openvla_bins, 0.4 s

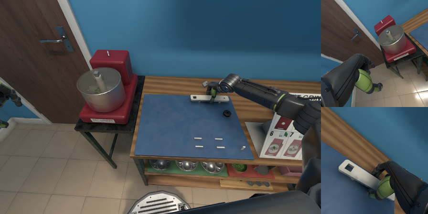R 295 -60 801, -1 64 77, 5 -77 64, 49, tips 15 15 124, 24 78 126, 6 79 125, -10 40 66, -22 39 59. L -407 15 365, 1 64 77, 14 76 -63, 36, tips 15 -12 124, 15 -82 125, 7 -43 74, -10 -40 66, -21 -39 60. Base. Head -9 50. Camera 619, 0 -64 -77

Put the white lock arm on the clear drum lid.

128 130 131 128 128 128 58 128 134 127 128 124 127 128 125 127 128 128 127 128 128 127 128 128 128 128 128 128 96 128 128 128 128 128 128 128 128 128 128 128 128 128 128 128 128 128 128 128 128
